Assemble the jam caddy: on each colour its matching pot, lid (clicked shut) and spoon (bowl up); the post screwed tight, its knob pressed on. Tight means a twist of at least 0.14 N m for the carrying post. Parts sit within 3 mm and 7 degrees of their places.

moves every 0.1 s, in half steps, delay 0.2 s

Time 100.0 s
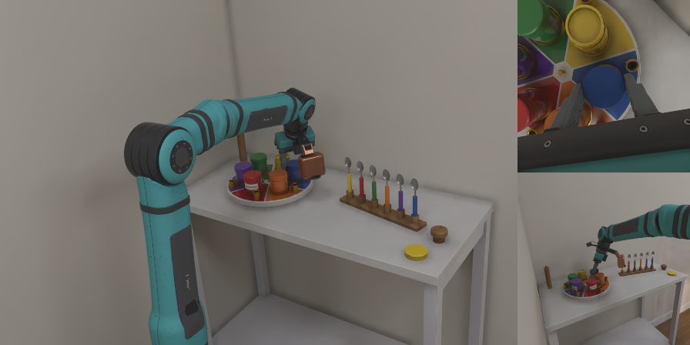C524 R510686667489593535595499532053

hold
R497492497
R499482497
R499464497
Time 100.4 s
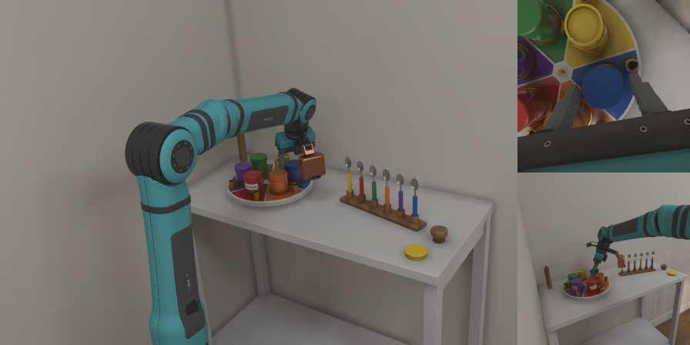C524 R510686667488593534595500532066

R499432496
R503404491499500497500
R513388475496500499500
R525390456494500498500
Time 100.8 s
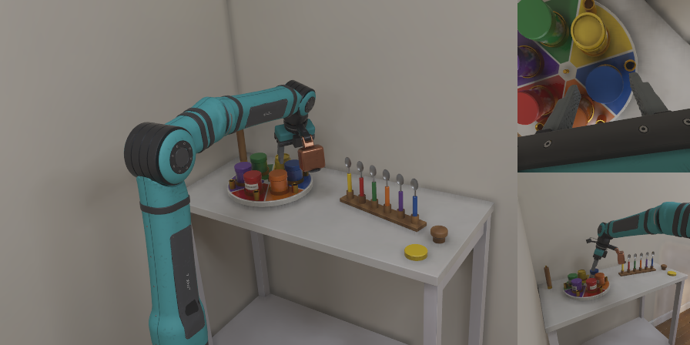C524 R510678667488593534595500532066

R542414432492500497500
R555442411492500497507
R564476399491500497500
R568500392491500497500
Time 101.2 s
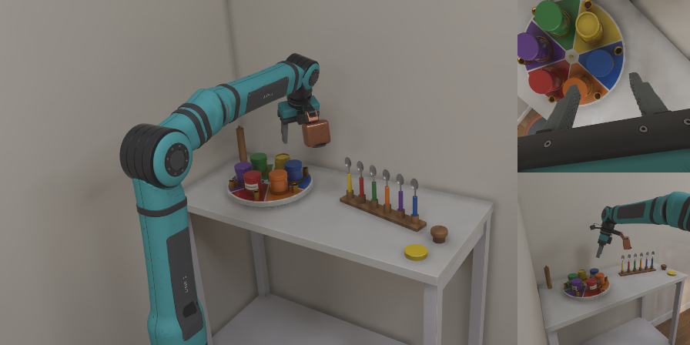C524 R517659655490595530595500532070

R569518390489500496500
R569526390489500496500
R568528392489500496500
R569528390489500496500
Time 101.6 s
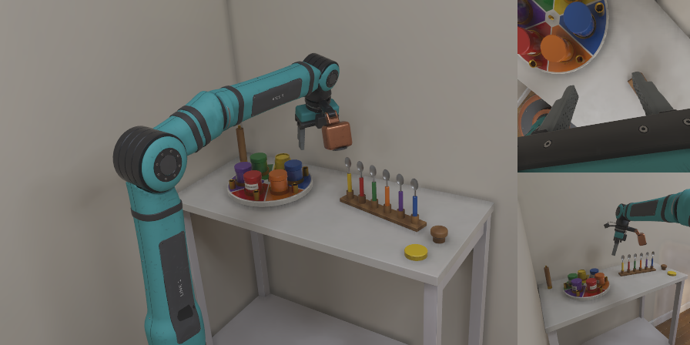C524 R528660638492596525595500532073

R567528390489500496500
R567528390489500494500
R567530390489500494500
R569530390489500496500
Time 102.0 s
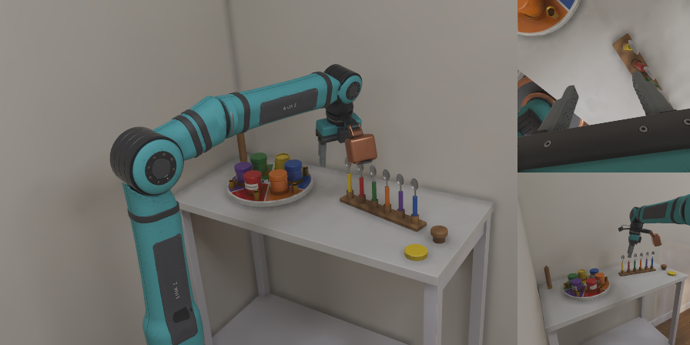C524 R543666616494598518595500532073

R569528390489500496500
R569528391489500496500
R567528390487500495500
R567530390487500495500
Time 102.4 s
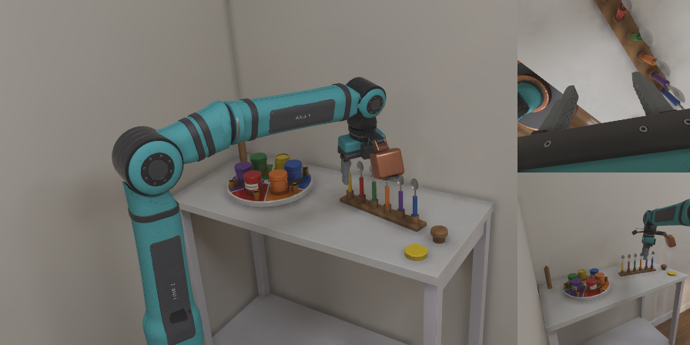C524 R556671596496599512595500532073

R569532391489500494500
R569534393489500494500
R566542396489500496500
R561552403491500497500
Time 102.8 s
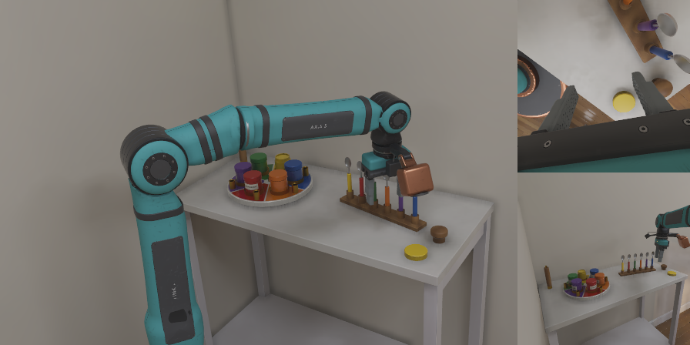C524 R567676579498600506595500533073

R550562418492500497500
R536566438
R521558463
R508542482
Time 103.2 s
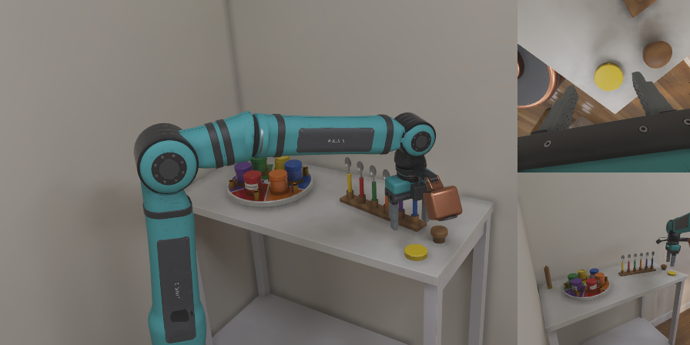C524 R579688561499600501595501533073

R501522492
hold
hold
hold
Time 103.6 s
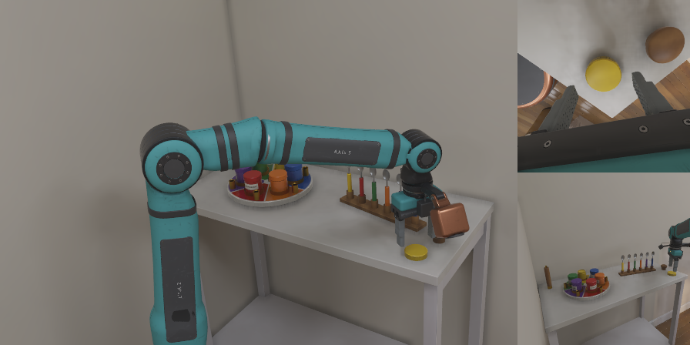C524 R580693559500600500595500533073

hold
hold
hold
R496498499
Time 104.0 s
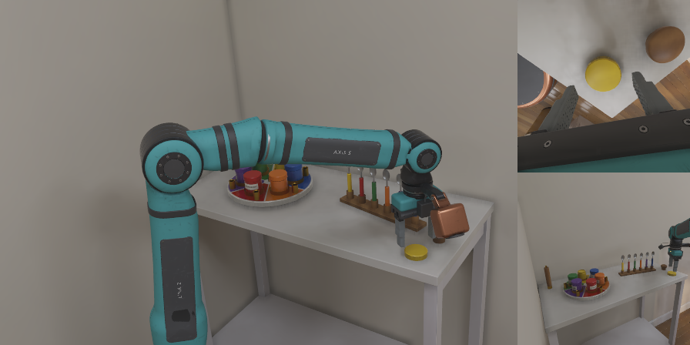C524 R580694559500600500595500533073

hold
hold
hold
R499508497
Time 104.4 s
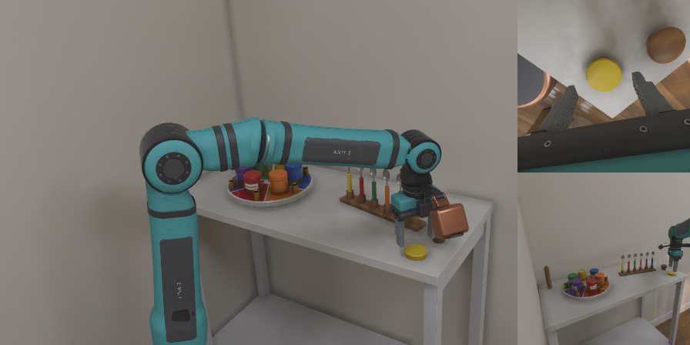C524 R580694559500600500595500533073

R499520497
R498534499
R498542499
R498536499
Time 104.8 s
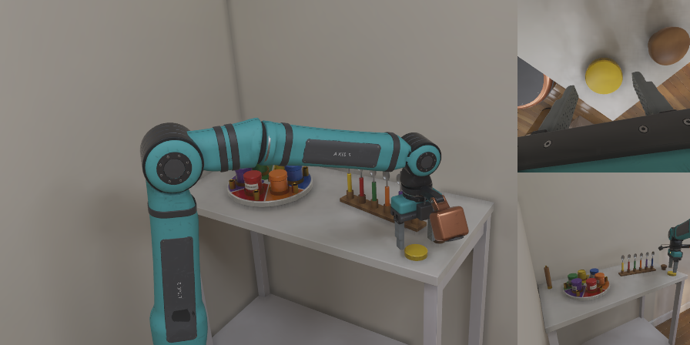C524 R580697559500600500595500533073

R499524497
R499510497
hold
hold
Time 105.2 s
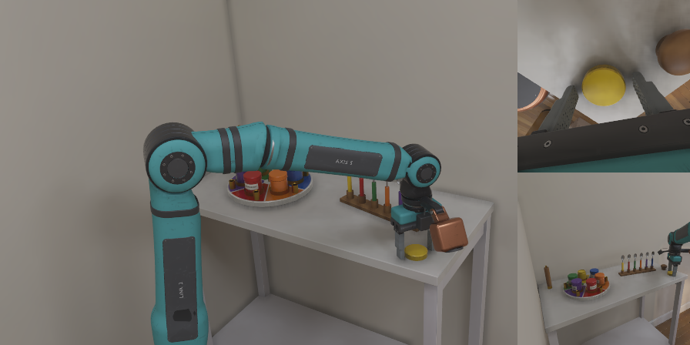C524 R580703559500600500595500533073

R498498499499500497469
hold
R498498499500502500500
hold
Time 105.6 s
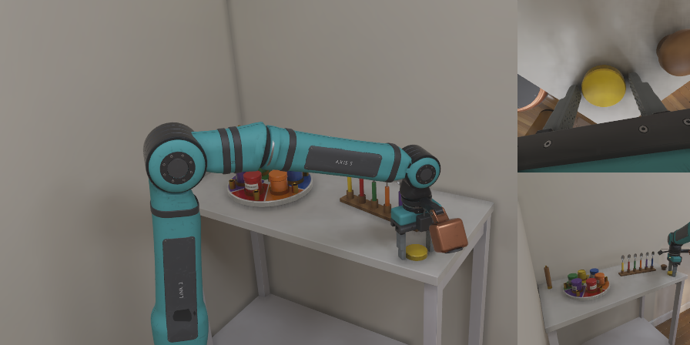C524 R580703559500600500595500533054

hold
hold
R499482497
R498462499
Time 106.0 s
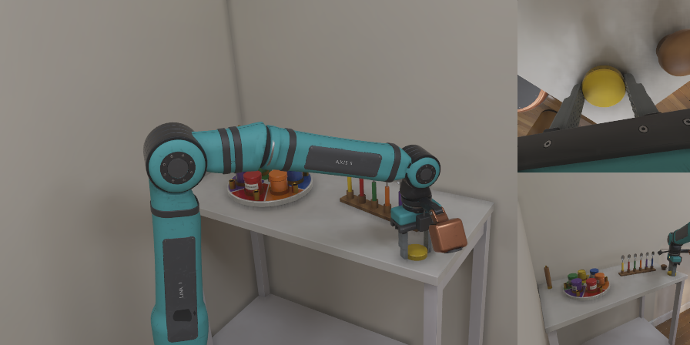C524 R580703559500600500595500532054

R496428501500498500500
R491400508
R485382518498498499500
R479378531498498499500
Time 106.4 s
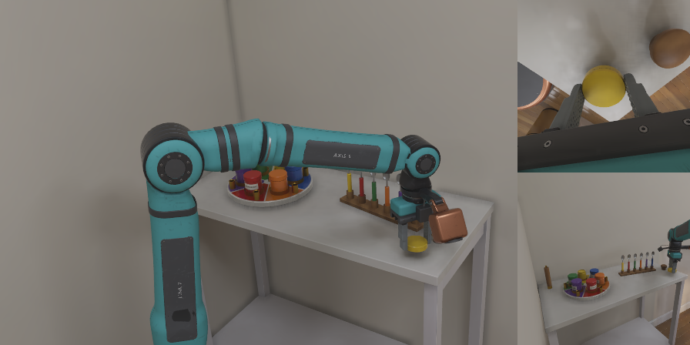C524 R579692560500600500595500532054

R467388548496496499500
R457402563
R445426582498496499500
R438448597498496499500
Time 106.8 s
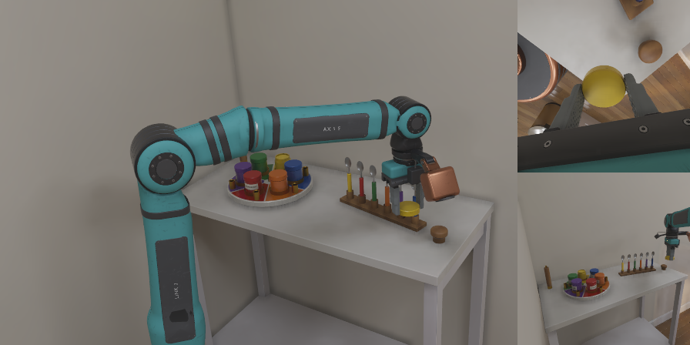C524 R575673566501600498594500534054

R432470605498494499500
R430486608498494499500
R430496608498496499500
R429498608498496499500
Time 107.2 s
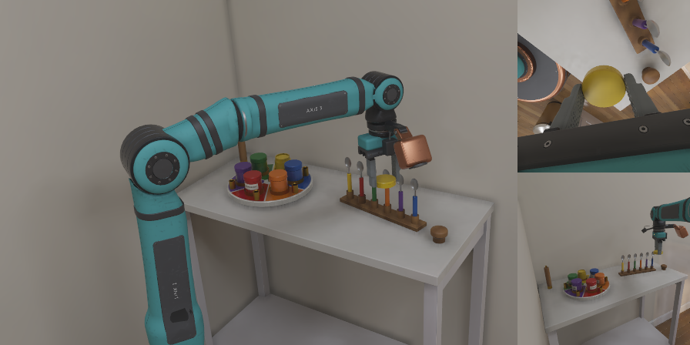C524 R564664585502600495593500536054

R428498609498496499500
R429496609498496499500
R430496610497496501500
R430496609497494501500
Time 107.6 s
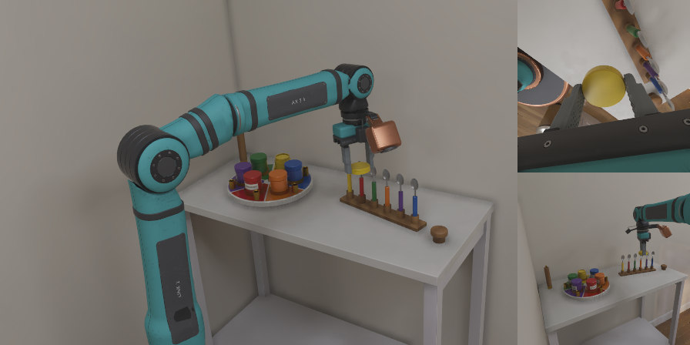C524 R551664605504600493592499539054

R429496609498494499500
R427498610498496499500
R428498610498496499500
R429498611498496499500
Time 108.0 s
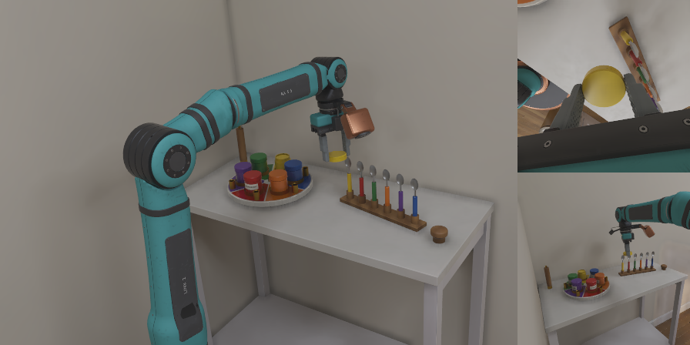C524 R537663628505599491591499542054

R430496608498496499500
R430496611498496499500
R429496610497494501500
R429498610497494501500
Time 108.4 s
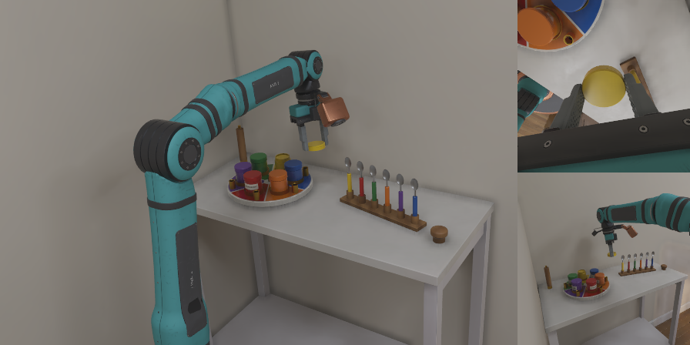C524 R524662649506599489590499544054

R429504610498496499500
R431512608498496499500
R433530603498496499500
R439550594
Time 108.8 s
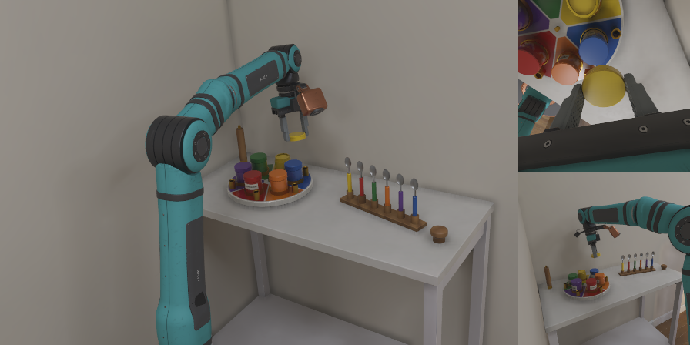C524 R513663667507599487589500546054

R452568572500498500500
R468576546
R484564521
R493544508
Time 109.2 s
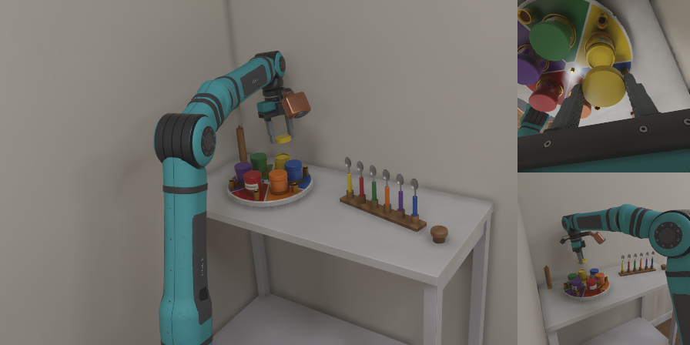C524 R502675684508599485588500548054

R497520501
hold
hold
R499498497
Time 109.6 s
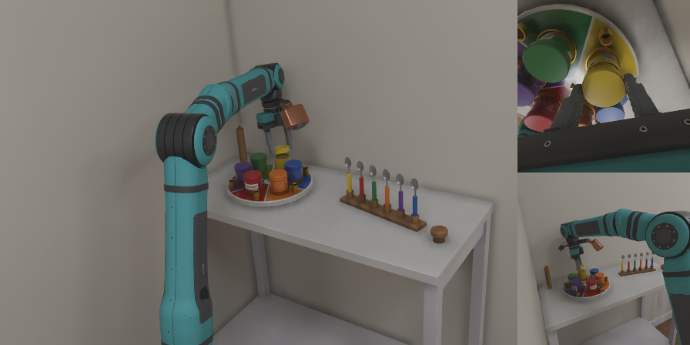C524 R501681685508599486588500548054

hold
R499500497
R499508497
R499518497
